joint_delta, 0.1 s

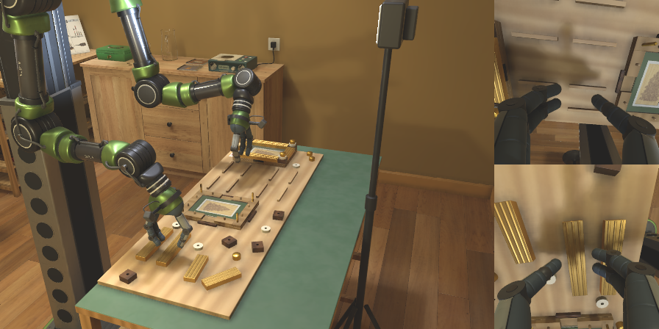R joints 13 -17 111 7 -55 169, 415 -285 875, 0 0 -100, -100 7 0, 43, tips 0 -30 146, 12 29 147, -12 29 147. L joints -1 5 100 41 -104 96, 486 142 939, 0 0 -100, -10 -100 0, 42, tips 0 30 145, 12 -30 146, -12 -29 147. Torso joints 741. Camera 888 -1212 1572, -25 87 -43, 96 27 -1

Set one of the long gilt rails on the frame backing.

R502501497502502498499t500500500i500499500m500499500 L499500500499500500501t500500500i500501500m500500500
